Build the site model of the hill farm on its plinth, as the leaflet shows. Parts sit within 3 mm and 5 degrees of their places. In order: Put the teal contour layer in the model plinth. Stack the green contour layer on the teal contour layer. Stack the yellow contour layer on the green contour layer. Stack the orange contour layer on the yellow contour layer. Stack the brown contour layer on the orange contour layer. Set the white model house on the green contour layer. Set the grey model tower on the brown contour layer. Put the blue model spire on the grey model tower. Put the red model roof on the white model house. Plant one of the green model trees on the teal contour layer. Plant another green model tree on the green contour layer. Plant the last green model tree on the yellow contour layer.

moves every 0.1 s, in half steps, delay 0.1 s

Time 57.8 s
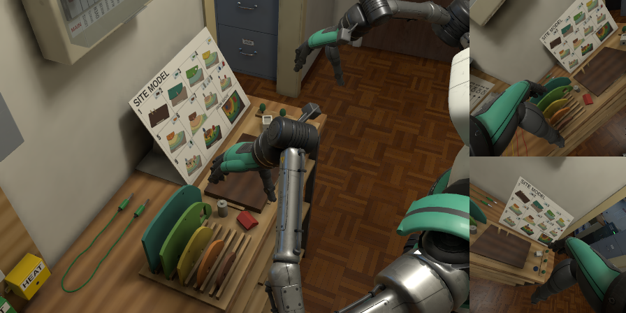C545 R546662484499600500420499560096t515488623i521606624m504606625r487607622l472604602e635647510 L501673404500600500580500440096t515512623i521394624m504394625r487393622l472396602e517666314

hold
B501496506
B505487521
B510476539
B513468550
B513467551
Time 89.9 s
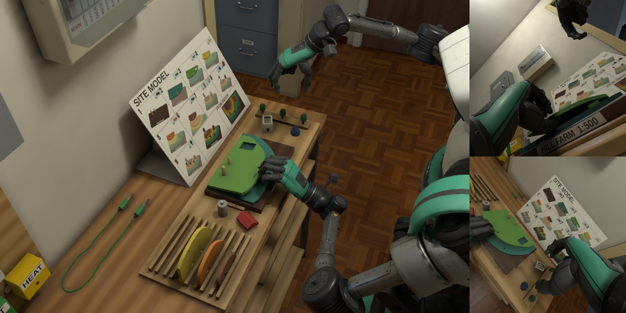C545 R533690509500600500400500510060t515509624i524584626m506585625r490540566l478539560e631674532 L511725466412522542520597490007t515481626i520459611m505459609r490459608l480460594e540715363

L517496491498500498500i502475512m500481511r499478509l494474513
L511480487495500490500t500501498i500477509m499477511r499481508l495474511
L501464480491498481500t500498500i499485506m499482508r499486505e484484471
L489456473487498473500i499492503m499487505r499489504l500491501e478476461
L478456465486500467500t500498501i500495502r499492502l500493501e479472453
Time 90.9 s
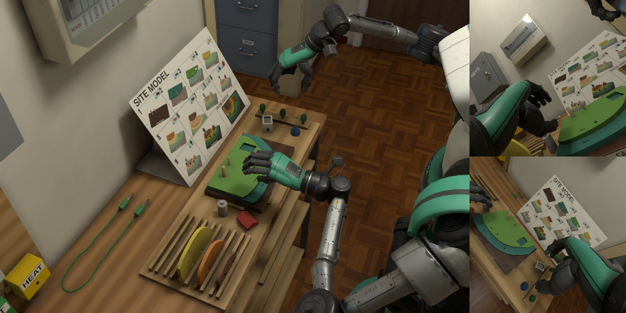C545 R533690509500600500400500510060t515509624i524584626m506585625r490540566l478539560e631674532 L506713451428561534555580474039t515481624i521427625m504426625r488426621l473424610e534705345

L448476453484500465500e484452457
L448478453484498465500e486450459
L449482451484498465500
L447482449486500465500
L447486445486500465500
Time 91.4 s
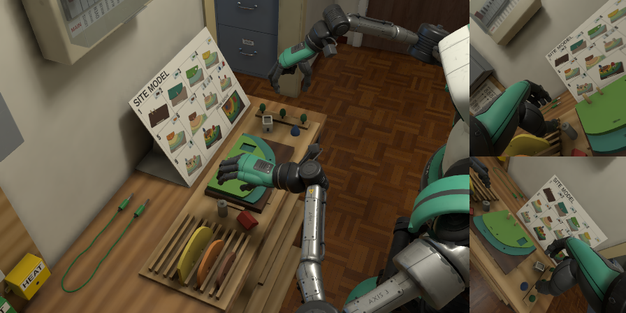C545 R533690510500600500400500510060t515509624i524584626m506585625r490540566l478539560e631674532 L493708438451584523576554464039t515480624i521427625m504426625r488425621l473424609e530692333

L445490443484500465500
L443494441484500465500
L443494441484498465500
L443494439484498465500
L443496439486500465500e492472500
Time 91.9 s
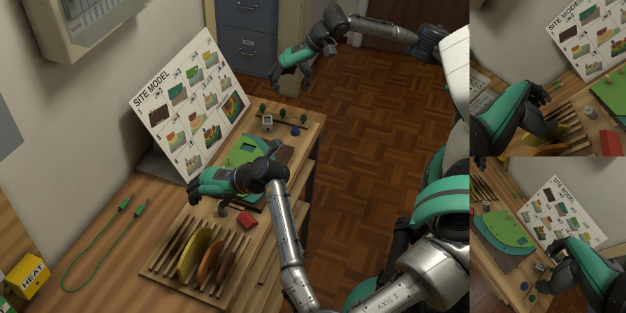C545 R533690509500600500400500510060t515509624i524584626m506585625r490540566l478539560e631674532 L479706422481598509589521459039t515480624i521427625m504426625r488425621l473424609e530682326

L443498441486500465500e490476507
L447502445486500469500e487484517
L456508454487500473500
L474520471493500484500
L489526487496500494500
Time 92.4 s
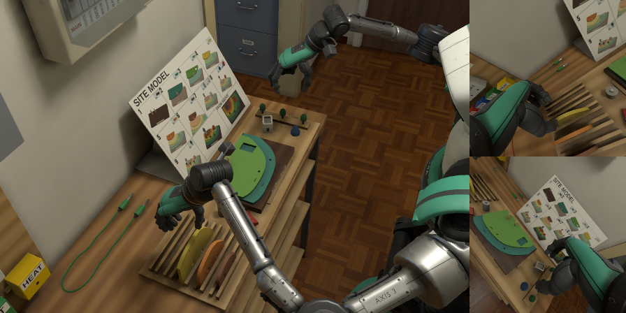C545 R533690509500600500400500510060t515509624i524584626m506585625r490540566l478539560e631675532 L465707407511599496590488458039t515480624i521427625m504426625r488425621l473424609e527677329

L498522496
hold
hold
hold
L500500500
hold
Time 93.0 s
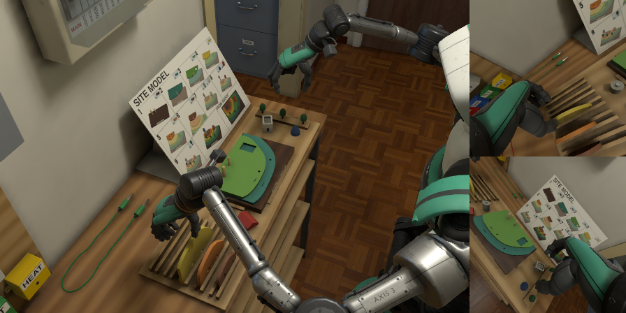C545 R533690510500600500400500510060t515509624i524584626m506585625r490540566l478539560e631675532 L464711405514599494590485459039t515480624i521427625m504426625r488425621l473424609e527678329

hold
Lt498513500i500506501m500506502r499507501l499512500
Li501513497m500513496r499513497
Li501513497r499513497l500512499
Li500513496m500512495r501512496l502511498
Lt500501500i499512495m501512494r501512495l503511497
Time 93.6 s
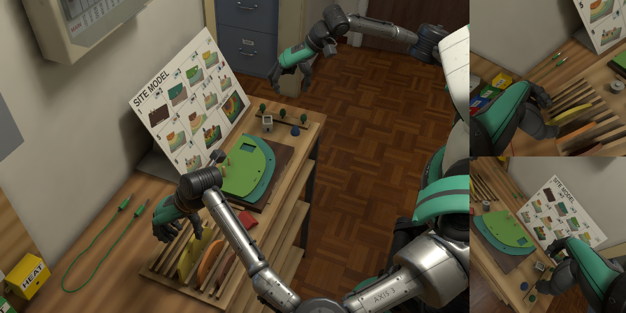C545 R533690509500600500400500510060t515509624i524584626m506585625r490540566l478539560e631675532 L464711405514599494590485459039t513493624i522439623m504438622r487438619l472437609e527678329

Li499512495m501511494r502511495l503510497
Li499512494m501511493r501511494l504510496
Li499511493m500510492r501510495l504509495
Li499511493m500509493r501509495l504509495
Li499508494m500508495r501506496l502506496
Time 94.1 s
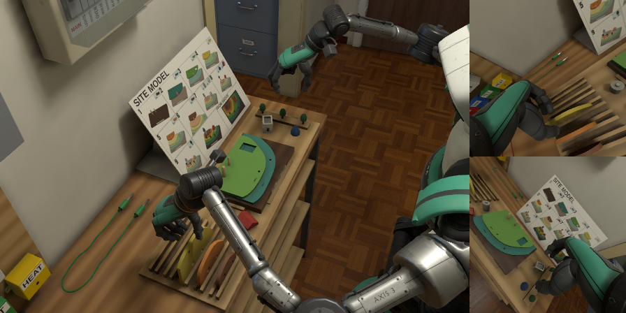C545 R533690509500600500400500510060t515509624i524584626m506585625r490540566l478539560e631675532 L464711405514599494590485459021t513493624i521458614m505455611r488455611l477453603e527678329

Li499505495m500505497l502504496
Li500503496l501503497
L500502500l502502497
L498514502500500502500l502502497
L498526502498502504500
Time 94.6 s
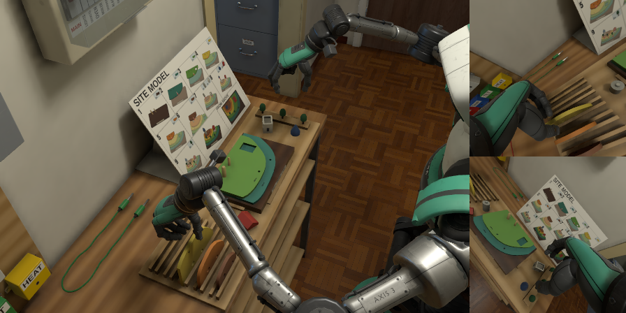C545 R533690510500600500400500510060t515509624i524584626m506585625r490540566l478539560e631675532 L464711405513599495590486459015t513493624i520465607m505461607r489459608l479459598e527678329

L498536500l501501497
L498536500
L502532498
L504524498
L504512498
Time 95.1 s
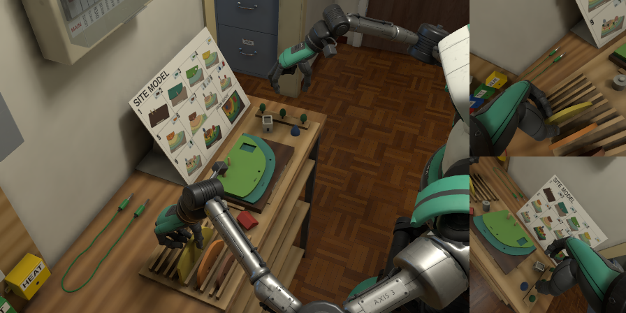C545 R533690510500600500400500510060t515509624i524584626m506585625r490540566l478539560e631675532 L464720405512599493590486458015t513493624i520465607m505461607r489459608l480461594e528681329

hold
hold
hold
Lt501485502
Lt502480500
Lt502479500
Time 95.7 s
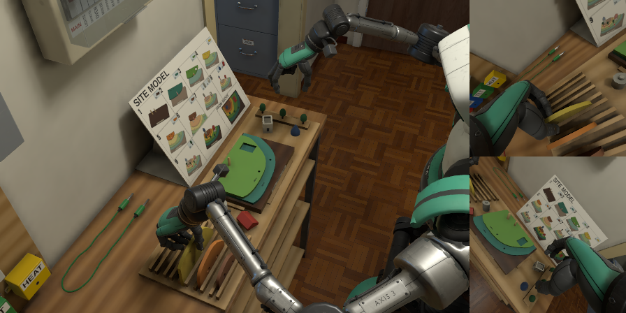C545 R533690510500600500400500510060t515509624i524584626m506585625r490540566l478539560e631675532 L464721405512599493590486458008t514487625i520465607m505461607r489459608l480461594e528681328

Lt503477497
Lt503475495
Lt503473494i499504497
Li498507495m501502499
Lm501504498
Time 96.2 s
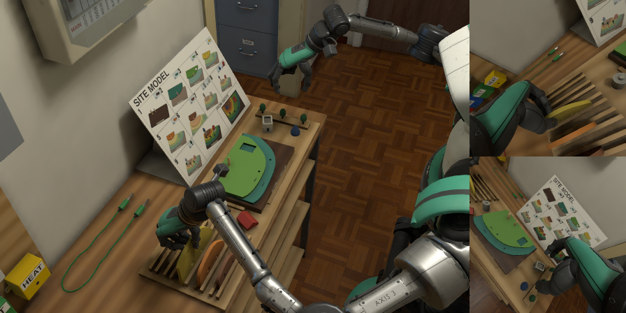C545 R533690509500600500400500510060t515509624i524584626m506585625r490540566l478539560e631675532 L464721405512599493590486458002t515478626i520461610m505460608r489459608l480461594e528681328

Li498508494m501505498
hold
hold
L500474500i500506495m500502497
L502448502502500502500i500509493m500503496
L511436515507500512500i500509492m500504495
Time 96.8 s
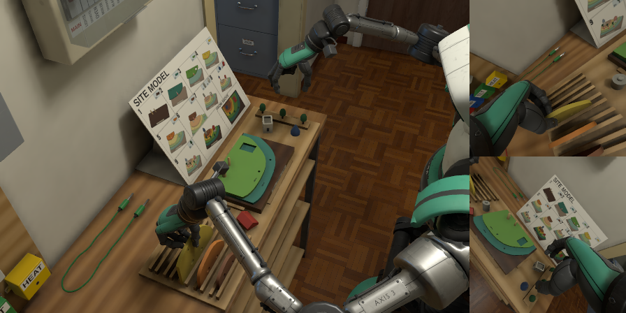C545 R532690509500600500400500510060t515509624i524584626m506585625r490540566l478539560e631675532 L464715405512599494590487458002t515478626i520461610m505460608r489459608l480461594e528680329

L523444527511498525500i501509492m499506494r500501500
L530458534514498531500m499507494
L532468538516498533500i500509491m499508494r501502501e513496475
L532476540516498535500
L532480542516500535500
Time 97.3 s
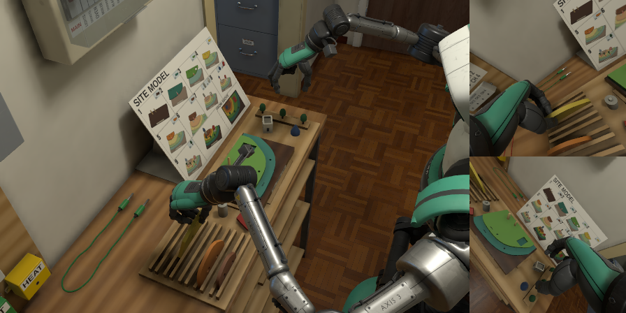C545 R533690509500600500400500510060t515509624i524584626m506585625r490540566l478539560e631674532 L470705414487599505590514459002t515478626i520462609m505460607r490460609l480461594e530679324

L534488544516500535500i499505497m501501500r500499499
L532490546516498535500i499507496m501502500r499498499
L531494548516500535500r499496499
L531500550516500535500i498508495m501504499r500499500
L531504550516500535500i498508493m501506496
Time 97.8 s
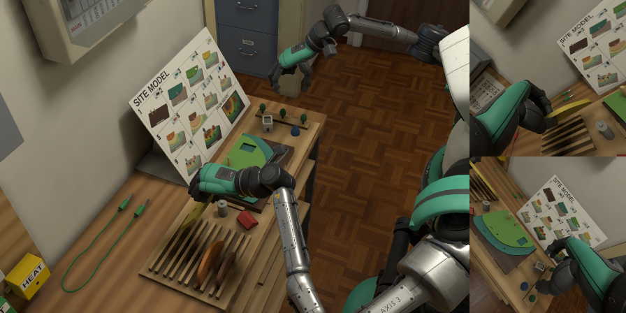C545 R533690510500600500400500510060t515509624i524584626m506585625r490540566l478539560e631674532 L477702426456588519580548464002t515477626i520461610m505459609r489458608l480461594e532684324

L531506552516500535500i498509492m500507494r501502500
L529508552516500535500e502542534
L529508552516500535500e502542538
L531508552516500535500
L533512554516500535500
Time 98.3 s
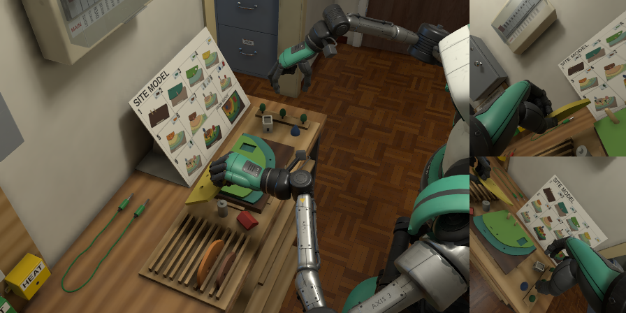C545 R533690510500600500400500510060t515509624i524584626m506585625r490540566l478539560e631674532 L484703441432566531561575474002t515478626i520461610m505460609r490460608l480461594e532695332

L535518556518500535500
L537522556518500537500
L541526556516500537500e515540561
L541530556516500535500e515534565
L539530554514502533500
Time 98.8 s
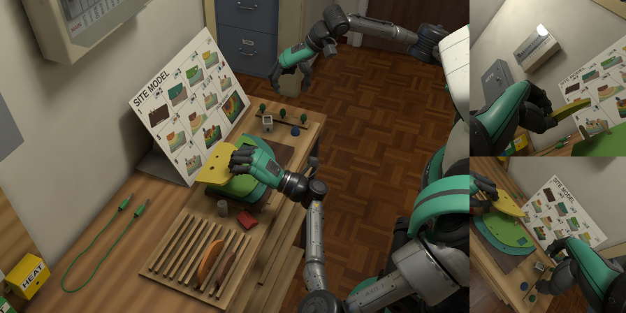C545 R533690509500600500400500510060t515509624i524584626m506585625r490540566l478539560e631674532 L493708456415535538533594488002t515478626i520461610m505460609r490460608l480461594e536708347

L534530546513502527500
L522528529509500517500
L511524513504500508500
L504516504
hold
